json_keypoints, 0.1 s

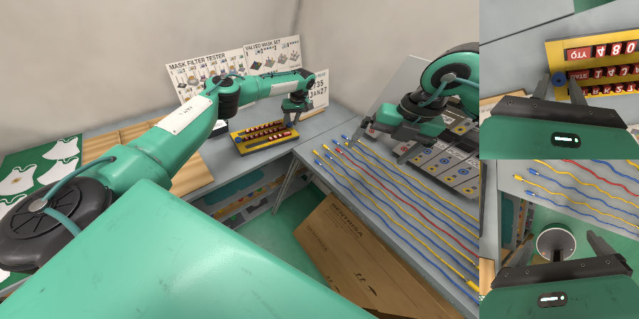R 560 -143 232, 0 0 -100, 0 -100 0, 110. L 802 136 55, -1 0 -100, -57 82 0, 41. Base. Head 29 51. Camera 123 37 559, 55 31 -78, 49 -87 0
{"right": {"points": [560.3, -143.0, 352.0, 560.0, -78.0, 232.0, 560.1, -208.0, 232.0]}, "left": {"points": [803.5, 136.0, 175.0, 785.1, 160.7, 55.2, 819.5, 110.7, 54.9]}, "base": [0.0, 0.0, 0.000], "head": [0.515, 0.888]}

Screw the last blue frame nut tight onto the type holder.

{"right": {"points": [560.1, -142.8, 351.8, 559.9, -77.9, 231.8, 560.0, -207.9, 231.8]}, "left": {"points": [803.3, 136.2, 174.6, 775.0, 148.5, 54.7, 830.1, 122.9, 54.5]}}
